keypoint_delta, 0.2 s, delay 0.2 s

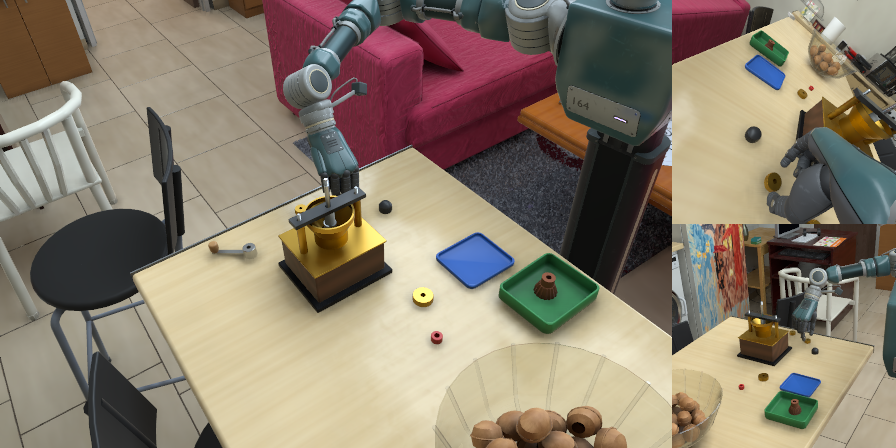R -33 761 925, 1 100 0, 43 0 -90, 22, tips 15 21 124, 15 72 125, 6 44 74, -10 40 66, -21 39 59. Camera 796, -5 67 74, 100 7 0

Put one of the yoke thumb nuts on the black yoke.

R500520500502500496498500504t499501500i500500500m500499500r500500500l501500500
